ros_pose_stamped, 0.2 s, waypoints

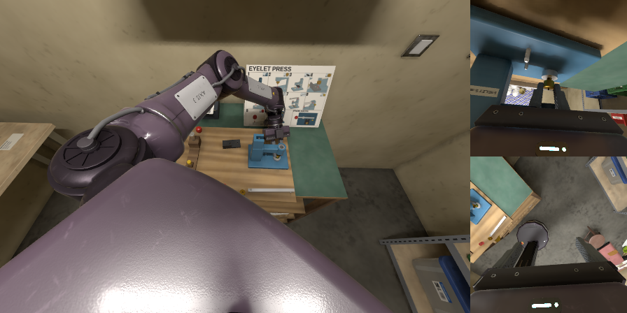R 416 -299 423, 0 0 -100, 0 -100 0, 110. L 523 136 69, -45 -57 -69, 79 -61 -1, 21. Base. Head 40 59. Camera 108 43 686, 39 33 -86, 64 -77 0
right_pose: {position: {x: 0.4157, y: -0.2986, z: 0.4232}, orientation: {x: -1.000, y: 0.000, z: 0.001, w: 0.001}}
right_gripper: {position: 0.1100}
left_pose: {position: {x: 0.5231, y: 0.1358, z: 0.0686}, orientation: {x: 0.824, y: 0.405, z: -0.356, w: 0.172}}
left_gripper: {position: 0.0209}
base: {forward: 0.0000, left: 0.0000, turn_left: 0.000}
head: {pan: 0.698, tilt: 1.037}

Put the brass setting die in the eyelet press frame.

right_pose: {position: {x: 0.4159, y: -0.2986, z: 0.4232}, orientation: {x: -1.000, y: 0.000, z: 0.000, w: 0.000}}
left_pose: {position: {x: 0.5223, y: 0.1347, z: 0.0651}, orientation: {x: 0.832, y: 0.409, z: -0.338, w: 0.163}}
left_gripper: {position: 0.0167}
base: {forward: 0.0000, left: 0.0001, turn_left: 0.000}
